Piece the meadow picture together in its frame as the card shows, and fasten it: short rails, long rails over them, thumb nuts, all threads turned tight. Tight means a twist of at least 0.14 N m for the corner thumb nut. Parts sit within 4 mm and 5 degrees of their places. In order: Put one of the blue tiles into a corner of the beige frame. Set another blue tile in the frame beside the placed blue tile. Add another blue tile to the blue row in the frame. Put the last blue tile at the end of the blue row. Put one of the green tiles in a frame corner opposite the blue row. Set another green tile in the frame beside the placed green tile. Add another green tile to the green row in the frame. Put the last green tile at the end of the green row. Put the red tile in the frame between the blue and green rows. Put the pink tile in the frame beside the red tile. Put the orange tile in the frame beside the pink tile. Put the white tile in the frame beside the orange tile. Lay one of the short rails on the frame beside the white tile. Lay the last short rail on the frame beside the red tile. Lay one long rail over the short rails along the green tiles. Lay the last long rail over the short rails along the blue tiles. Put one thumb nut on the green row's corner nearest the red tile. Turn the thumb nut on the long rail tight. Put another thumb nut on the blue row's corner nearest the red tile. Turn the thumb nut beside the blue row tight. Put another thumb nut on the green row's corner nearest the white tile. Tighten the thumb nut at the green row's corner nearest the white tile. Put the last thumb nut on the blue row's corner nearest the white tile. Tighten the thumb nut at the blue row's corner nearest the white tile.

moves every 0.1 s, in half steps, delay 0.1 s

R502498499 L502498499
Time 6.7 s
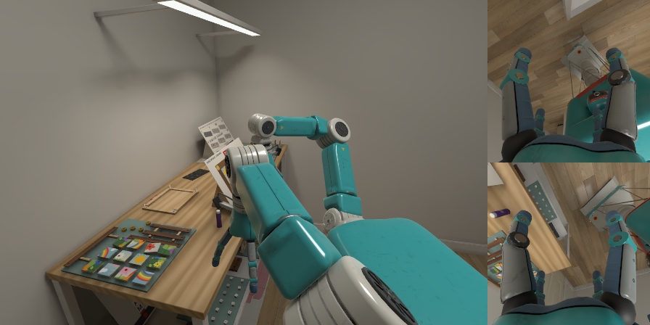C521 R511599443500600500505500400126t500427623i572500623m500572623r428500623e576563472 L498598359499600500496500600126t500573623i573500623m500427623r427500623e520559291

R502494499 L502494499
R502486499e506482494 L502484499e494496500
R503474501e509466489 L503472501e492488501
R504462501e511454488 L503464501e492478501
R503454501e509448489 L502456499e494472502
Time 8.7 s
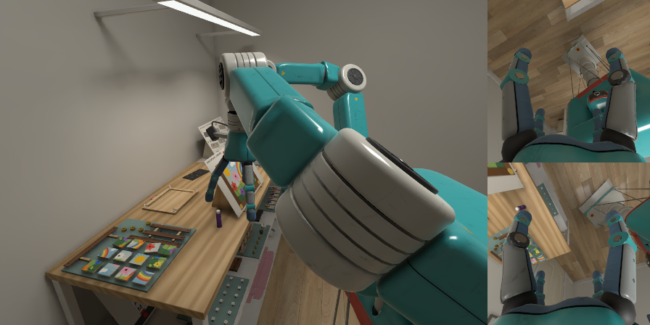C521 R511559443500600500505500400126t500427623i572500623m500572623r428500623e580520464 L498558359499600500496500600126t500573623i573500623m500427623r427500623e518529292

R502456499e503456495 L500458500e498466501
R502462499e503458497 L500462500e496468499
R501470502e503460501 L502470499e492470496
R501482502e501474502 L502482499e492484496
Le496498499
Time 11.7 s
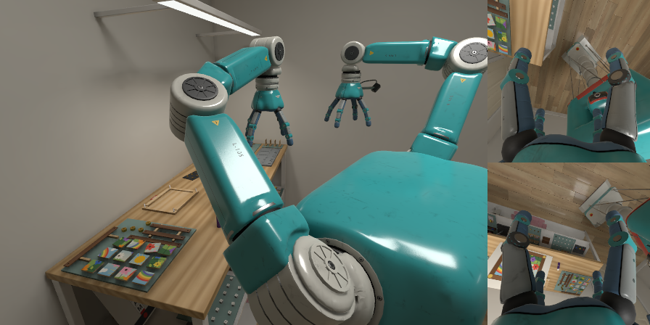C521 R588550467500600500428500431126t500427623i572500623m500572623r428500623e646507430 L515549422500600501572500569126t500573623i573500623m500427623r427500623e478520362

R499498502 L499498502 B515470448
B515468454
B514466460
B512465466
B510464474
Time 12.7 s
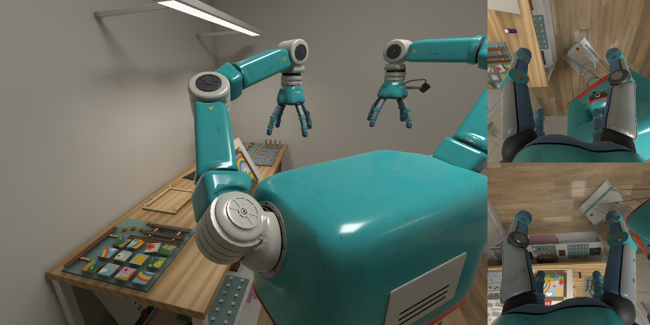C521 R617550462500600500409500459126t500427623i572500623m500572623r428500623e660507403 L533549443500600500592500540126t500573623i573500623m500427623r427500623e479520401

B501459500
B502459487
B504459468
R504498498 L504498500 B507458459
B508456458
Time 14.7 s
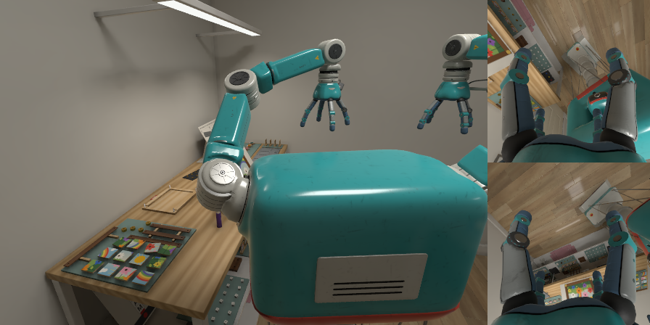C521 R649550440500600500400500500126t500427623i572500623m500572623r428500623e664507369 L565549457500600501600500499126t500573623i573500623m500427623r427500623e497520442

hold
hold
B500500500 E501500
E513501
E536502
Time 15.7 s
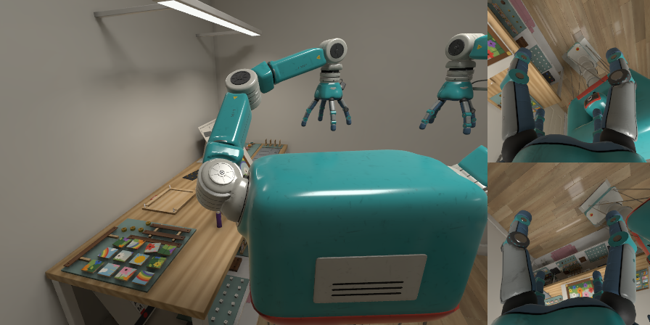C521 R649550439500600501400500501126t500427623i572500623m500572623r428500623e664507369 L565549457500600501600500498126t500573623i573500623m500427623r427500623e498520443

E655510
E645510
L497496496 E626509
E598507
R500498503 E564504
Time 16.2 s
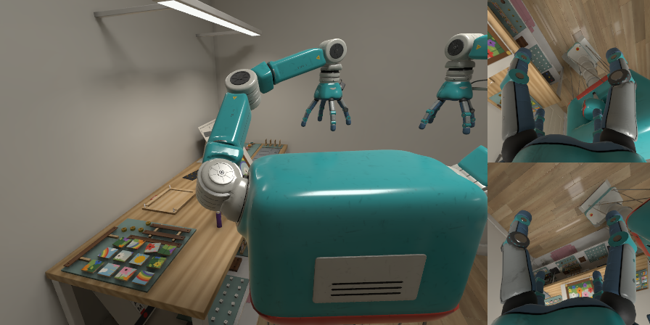C521 R649550439500600500400500501126t500427623i572500623m500572623r428500623e664507368 L565549457500600501600500498126t500573623i573500623m500427623r427500623e498520442

hold
R499498498
hold
hold
hold
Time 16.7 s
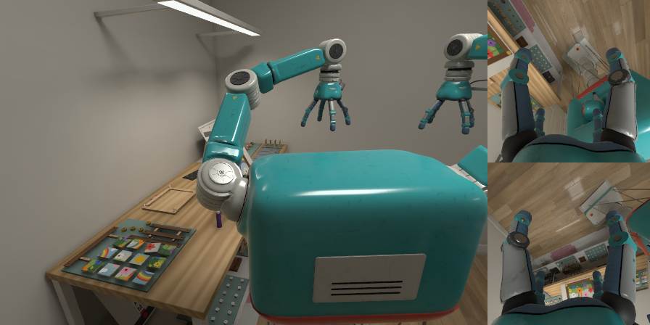C521 R649550439500600500400500501126t500427623i572500623m500572623r428500623e664507369 L565549457500600501600500498126t500573623i573500623m500427623r427500623e498520442

hold
L496500498t500499500i499500500m500501500r501500500
L478508495t500491500i491500500m500509500r509500500e472494503
L456520493t500488500i488500500m500512500r512500500e444490503
L429534491t500489500i489500500m500511500r511500500e417500510
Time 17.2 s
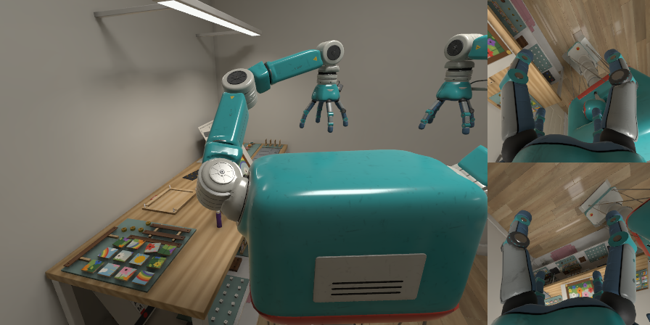C521 R649550439500600500400500501126t500427623i572500623m500572623r428500623e664507369 L562550457500600501600500498122t500568624i568500624m500432624r432500624e495519443

L409544489t500491500i489500500m500511500r511500500
L398550486500502500500t500494500i489500500m500511500r511500500
L391554486500504500500t500495500i489500500m500511500r511500500
L391554486500506500500t500495500i489500500m500511500r511500500
L393554485498506501500t500494500i489500500m500511500r511500500
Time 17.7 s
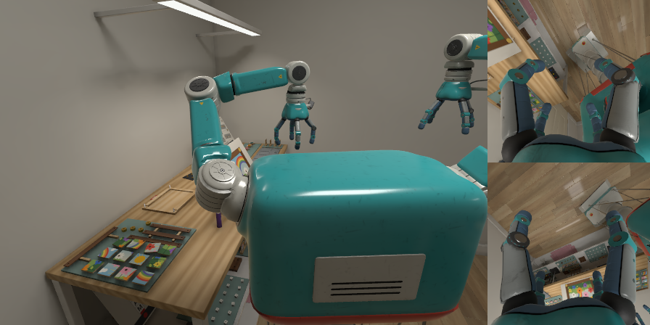C521 R649550439500600500400500501126t500427623i572500623m500572623r428500623e664507369 L536564454501600501600500497093t500555624i551500623m500449623r449500623e468523445

L391554486498506501500t500493500i489500500m500511500r511500500e391534477
L391554486498506501500t500492500i488500500m500512500r512500500e392534464
L391554486500506500500t500491500i488500500m500512500r512500500
L391554486500508500500t500491500i495500500m500505500r505500500
L391554486499508503500t500489500i494500500m500506500r506500500
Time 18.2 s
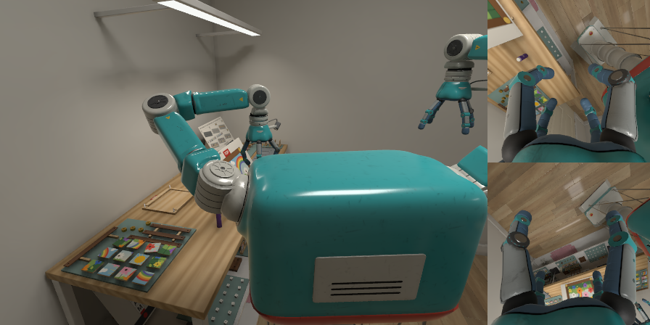C521 R649550439500600500400500501126t500427623i572500623m500572623r428500623e664507369 L507579451501600501600499491066t500544624i535500624m500465624r465500624e438533438

L391554486499508503500t500488500
L391554486500508500500t500493498i486500496m500514496r514500496
L393552485500508500500t500497500i498500500m500502500r502500500
L393554485498508501500t500498500i501500500m500499500r499500500
L391554486498508501500
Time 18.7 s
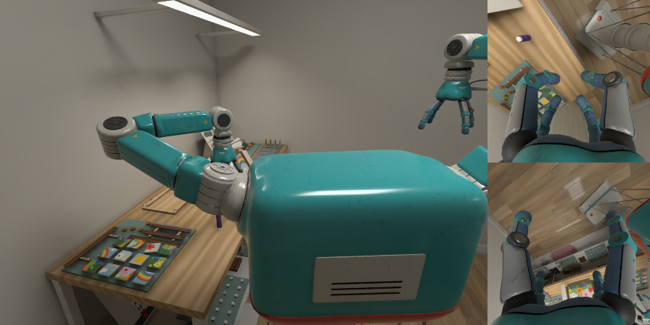C521 R649550439500600500400500501126t500427623i572500623m500572623r428500623e664507369 L477595448501600501599499483046t500533623i527500622m500473622r473500622e415543416

L391554486501508502500
L391554486501508502500
L393552485500508500500
L394552487500508500500
L392554488498508501500
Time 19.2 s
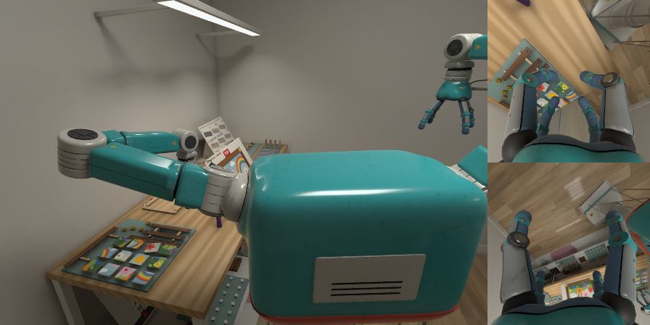C521 R649550439500600500400500501126t500427623i572500623m500572623r428500623e664507369 L448610444501600500597499476048t500531623i531500623m500469623r469500623e406545388

L390554487498508501500
L392552488500506500500
L392556488501506502500
L397558487501506502500
L401564487500506500500
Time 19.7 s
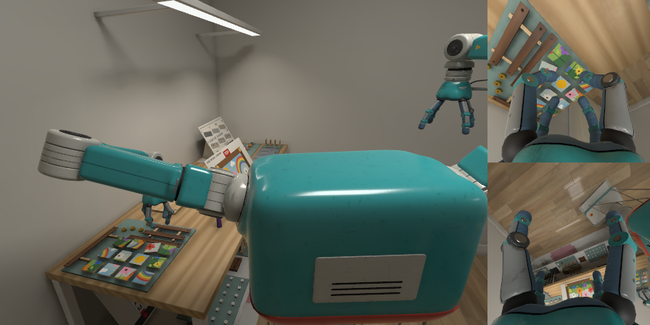C521 R649550439500600500400500501126t500427623i572500623m500572623r428500623e664507369 L419626441500600500595500470048t500531623i531500623m500469623r469500623e407542376

L417574489
L438580493
L465572496
L487552498
L499528498
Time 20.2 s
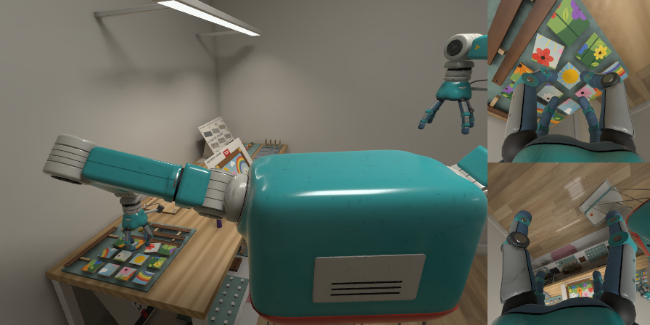C521 R649550439500600500400500501126t500427623i572500623m500572623r428500623e664507369 L402646439501600499595499468048t500531623i531500623m500469623r469500623e405547381

hold
hold
hold
hold
hold
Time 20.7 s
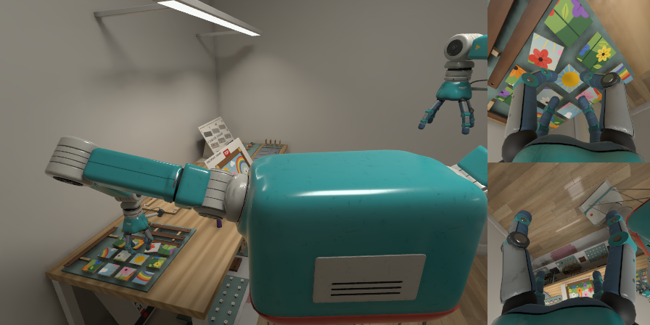C521 R649550439500600500400500501126t500427623i572500623m500572623r428500623e664507369 L401648439500600500595500468048t500531623i531500623m500469623r469500623e405549383

hold
hold
hold
L499496498
L499494498
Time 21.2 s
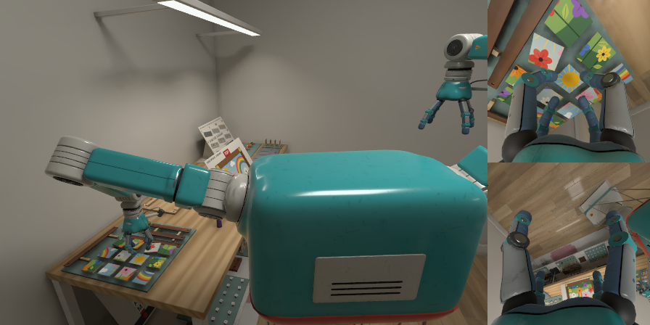C521 R649550439500600500400500501126t500427623i572500623m500572623r428500623e664507369 L401648439500600500595500468048t500531623i531500623m500469623r469500623e405548383

L500496500
hold
hold
L495512496
L491526493500498500500
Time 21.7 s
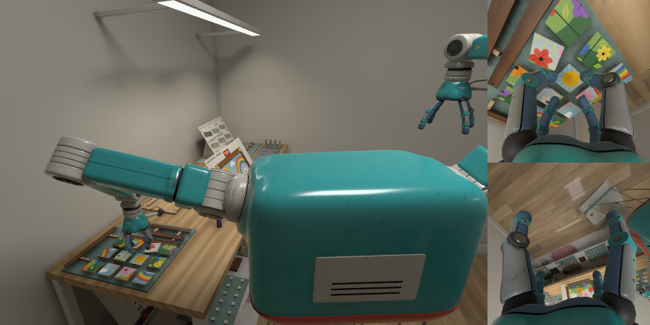C521 R649550439500600500400500501126t500427623i572500623m500572623r428500623e664507369 L401648439500600500595500468048t500531623i531500623m500469623r469500623e405548383

L490538492
L490540492500498500500
L494534494
L498524497
L499512498
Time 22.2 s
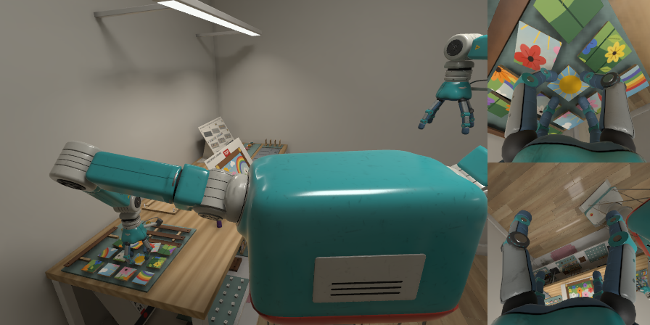C521 R649550439500600500400500501126t500427623i572500623m500572623r428500623e664507369 L399658437500600500595500469048t500531623i531500623m500469623r469500623e404552386

hold
hold
hold
Lt500495500i495500500m500505500r505500500
hold
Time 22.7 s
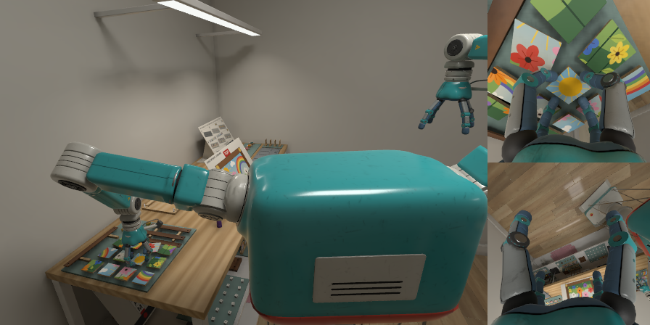C521 R649550439500600500400500501126t500427623i572500623m500572623r428500623e664507369 L399659437500600500595500469048t500531623i531500623m500469623r469500623e404553387

Lt500495500i495500500m500505500r505500500
Lt500498499i497500499m500503499r502500499
Lt500495498i493500498m500507498r507500498
Lt500492498i489500497m500511497r511500497
Lt500493498i489500497m500511497r510500497
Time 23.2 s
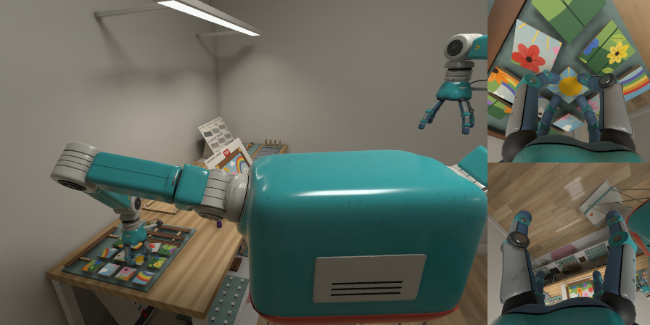C521 R649550439500600500400500501126t500427623i572500623m500572623r428500623e664507369 L399659437500600500595500469038t500525622i526500623m500474623r473500623e404553387

hold
hold
L502484499
L502466499
L498442501
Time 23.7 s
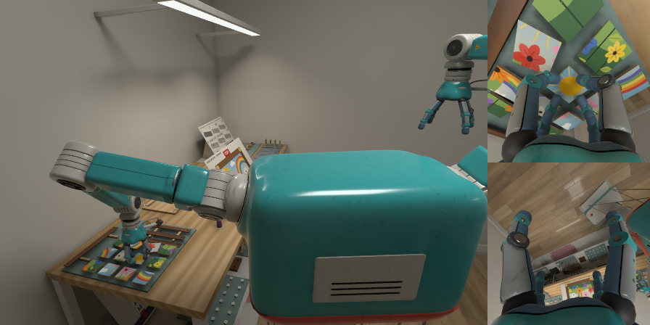C521 R649550439500600500400500501126t500427623i572500623m500572623r428500623e664507369 L399657437500600500595500469037t500524623i526500623m500474623r473500623e404553386

L495426503
L487416505
L479418508
L468440512
L463468515
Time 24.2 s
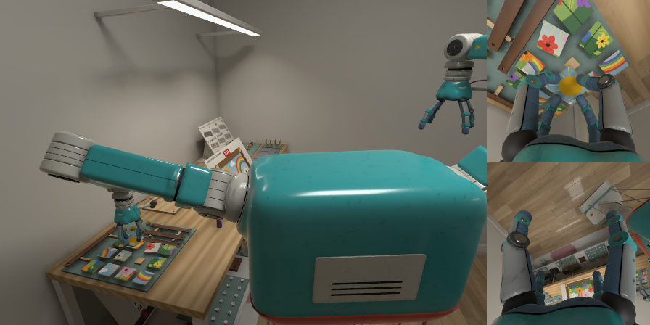C521 R649550439500600500400500501126t500427623i572500623m500572623r428500623e664507369 L396637439500600500595500469037t500524623i526500623m500474623r473500623e406545379

L475488513
hold
L499496498
hold
hold
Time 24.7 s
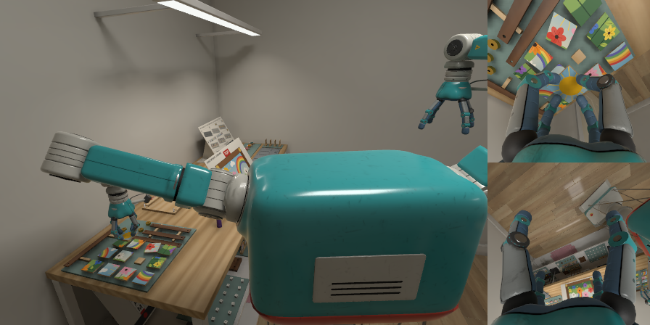C521 R649550439500600500400500501126t500427623i572500623m500572623r428500623e664507369 L391635441500600500595500469037t500524623i526500623m500474623r473500623e406545379

hold
L500500500
hold
L499500498
hold
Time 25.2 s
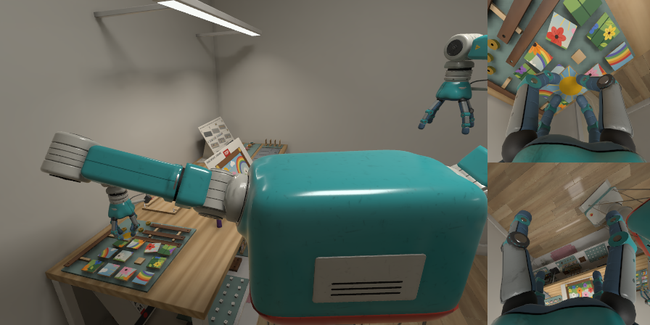C521 R649550439500600500400500501126t500427623i572500623m500572623r428500623e664507369 L391635441500600500595500469037t500524623i526500623m500474623r473500623e406545379

hold
hold
R499498498 L498496501 B503499499
B512499494
L499498503 B524499487
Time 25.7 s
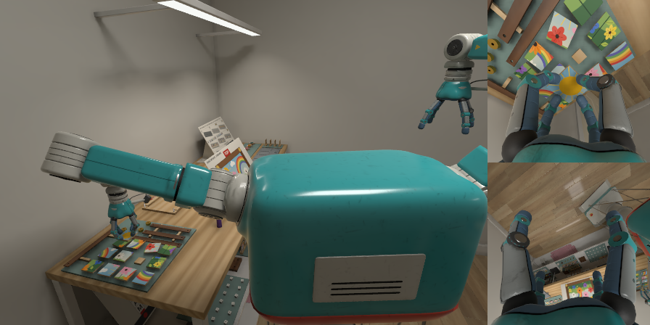C521 R649550439500600501400500501126t500427623i572500623m500572623r428500623e664507369 L391635442500600500595500469037t500524623i526500623m500474623r473500623e406545380

B536499485
B547500482
B555500476
B561500471
R500498500 L502498503 B562499469
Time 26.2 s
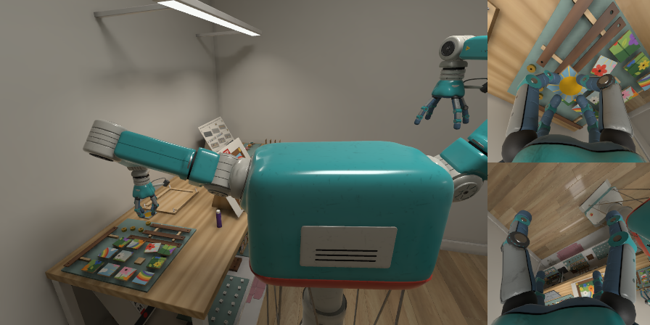C521 R656550455500600501400500510126t500427623i572500623m500572623r428500623e665507382 L400635480500600500592500461037t500524623i526500623m500474623r473500623e408545413

L501498502 B562499468
B557499472
B551498477
B541498483
L500496494 B529497493
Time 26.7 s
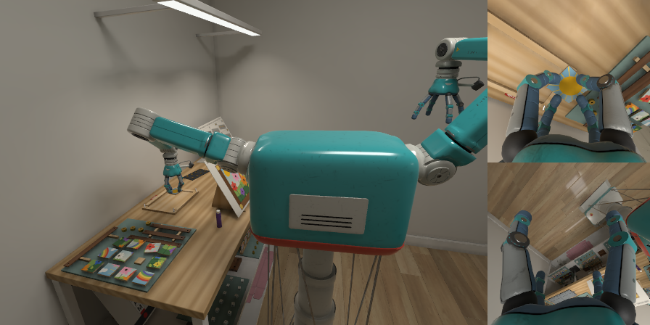C521 R666550472500600500402500522126t500427623i572500623m500572623r428500623e666507399 L415635529500600500587500450037t500524623i526500623m500474623r473500623e416545462

B516496503
hold
hold
hold
hold
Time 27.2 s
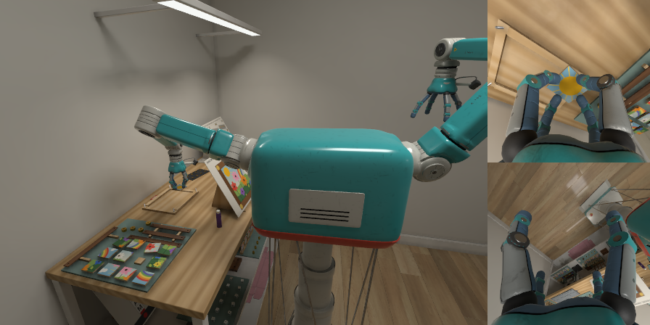C521 R668550476500600501403500523126t500427623i572500623m500572623r428500623e667507405 L417635534500600500586500450037t500524623i526500623m500474623r473500623e418545472

R501498504 L500498503
hold
hold
hold
hold
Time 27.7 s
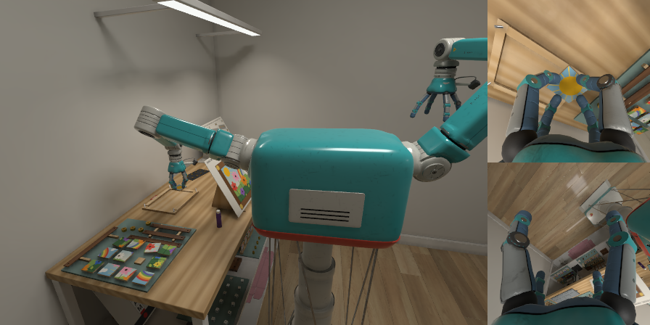C521 R668550477500600501403500522126t500427623i572500623m500572623r428500623e667507405 L417635534500600500586500450037t500524623i526500623m500474623r473500623e418545471

hold
L493498501 B500500500
L484500501
L477502502500492500500
L472502505501482501500
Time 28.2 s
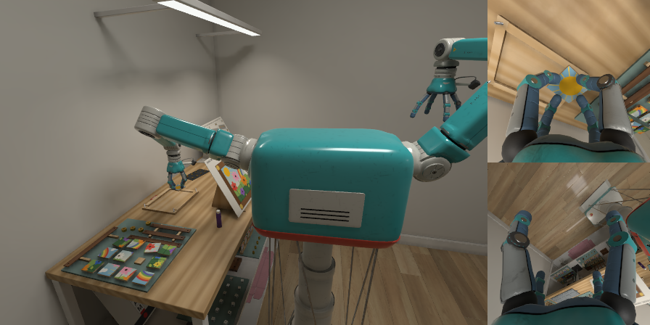C521 R668550477500600500403500522126t500427623i572500623m500572623r428500623e667507405 L414635534500600500587500450037t500524623i526500623m500474623r473500623e418545472

L464502506501466501500
L459504506501450501500
L455506507501436504500
L450506508503426506500
L447506508504418504500
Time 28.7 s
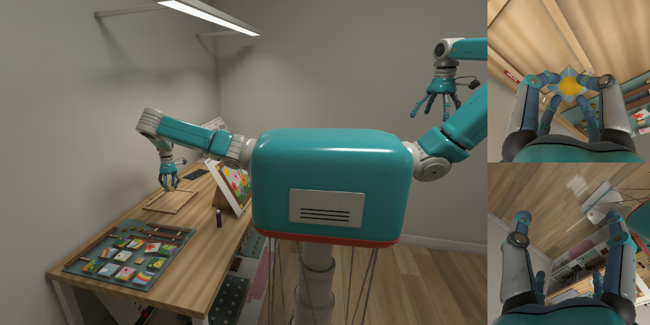C521 R668550477500600500403500522126t500427623i572500623m500572623r428500623e667507405 L404637536498600500600502492037t500524623i526500623m500474623r473500623e418547474

L446506507507416504500
L445510508507414504500
L447514508507414504500
L450518508506418503500
L456522509506424503500
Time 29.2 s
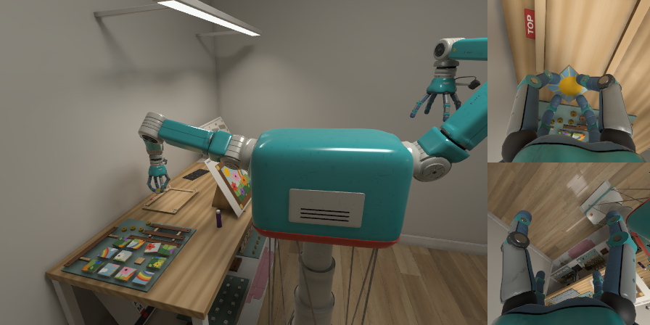C521 R668550477500600500403500522126t500427623i572500623m500572623r428500623e667507405 L389640539494600502576503565037t500524623i526500623m500474623r473500623e418552478

L463526505506432503500
L472528502506444503500
L483528502506462503500
L490526501503480503500
L496520501501492501500
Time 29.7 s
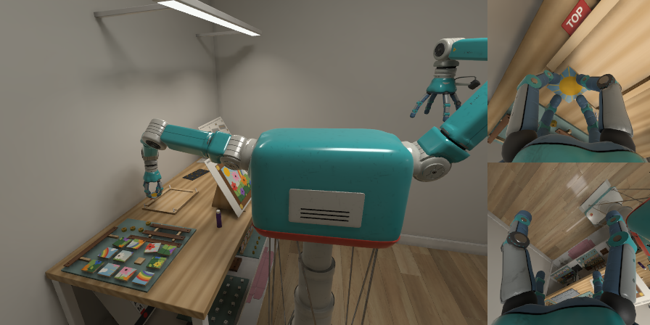C521 R668550477500600500403500522126t500427623i572500623m500572623r428500623e667507405 L381648540491600503534500594037t500524623i526500623m500474623r473500623e418559483

L500514500
L499506499
hold
L501498499
hold
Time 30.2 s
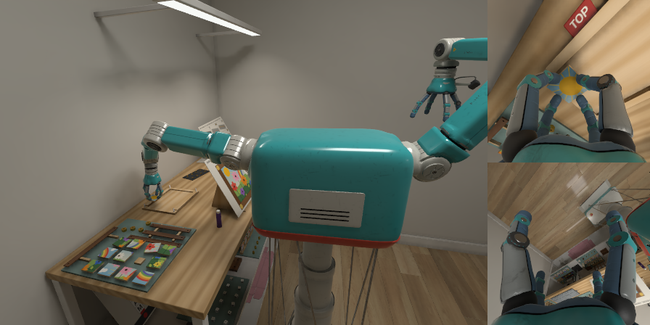C521 R668550477500600500403500522126t500427623i572500623m500572623r428500623e667507405 L381651540491600503532500595037t500524623i526500623m500474623r473500623e418561485

L500498500
hold
hold
hold
hold
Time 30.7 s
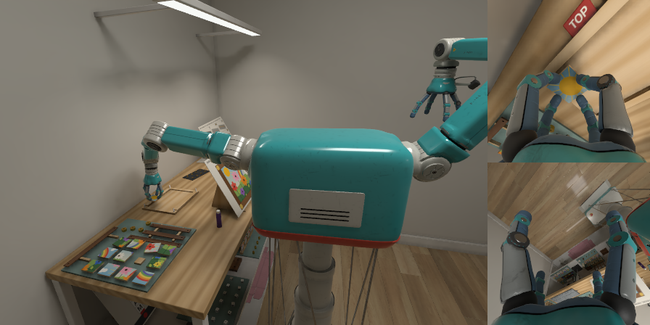C521 R668550477500600500403500522126t500427623i572500623m500572623r428500623e667507405 L381651540491600503533500595037t500524623i526500623m500474623r473500623e418561485

hold
L501496499
hold
hold
hold
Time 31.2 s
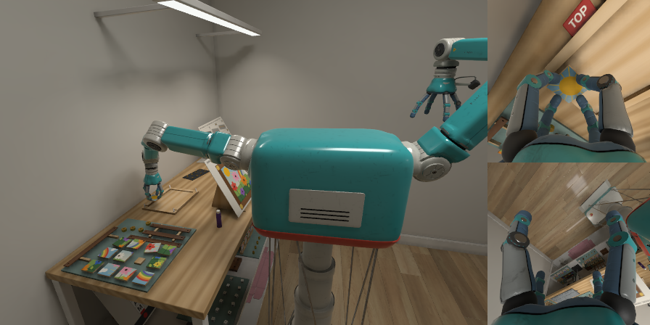C521 R668550477500600500403500522126t500427623i572500623m500572623r428500623e667507405 L381651540491600503533500595037t500524623i526500623m500474623r473500623e418561484

L500510500
L500522500
L500526500
L499524501
L499522499e504514513
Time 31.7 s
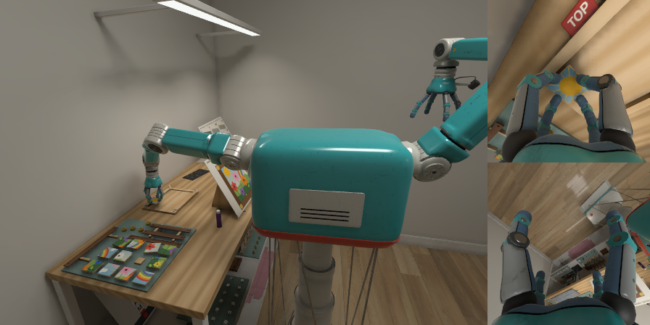C521 R668550477500600500403500522126t500427623i572500623m500572623r428500623e667507405 L381656541491600503533500595037t500524623i526500623m500474623r473500623e418564486

L499520499501500499500e504512510
L500512500e503508506
L499506499
L497500497
L497498497
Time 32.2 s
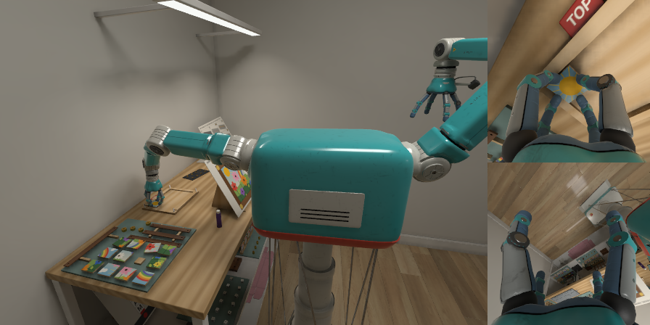C521 R668550477500600500403500522126t500427623i572500623m500572623r428500623e667507405 L381660541491600504533499595037t500524623i526500623m500474623r473500623e419567488

hold
L499498499
L499498499
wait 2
Lt500498499i494500498m500506498r507500498
Lt500503500i500500499m500500499r500500499
Lt500507500i505500500m500495500r496500500
Lt500507501i506500500m500494500r495500500
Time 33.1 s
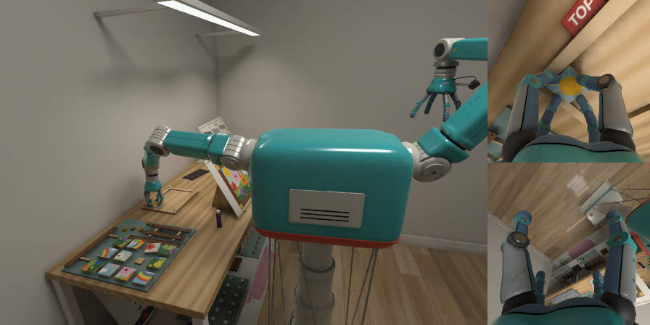C521 R668550477500600500403500522126t500427623i572500623m500572623r428500623e667507405 L380660540491600504533499595037t500524623i526500623m500474623r473500623e419567488

hold
Li503500500m500497500
Li501500500m500499500
hold
hold
L500474500
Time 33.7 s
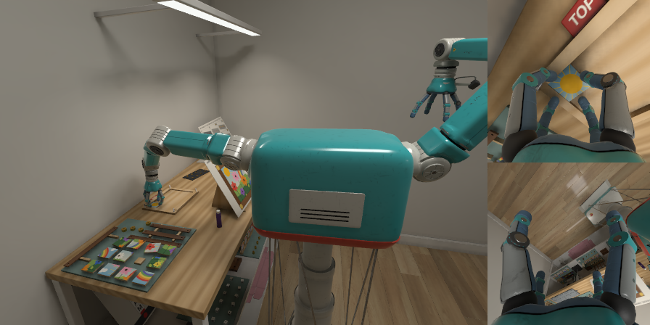C521 R668550477500600500403500522126t500427623i572500623m500572623r428500623e667507405 L380660540491600504533499595049t500531623i531500623m500469623r469500623e419567488

L500448500499500496500
L500422500497500491500
L500408500495500489500
L500410500496500490500
L500426500496500493500
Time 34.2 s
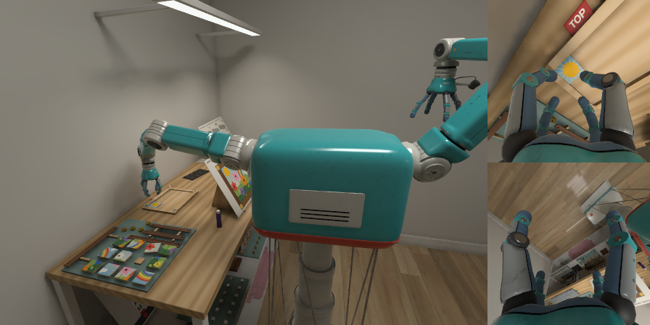C521 R668550477500600500403500522126t500427623i572500623m500572623r428500623e667507405 L380643540497600501532500595049t500531623i531500623m500469623r469500623e418560485

L500456500
hold
L499498499
hold
hold
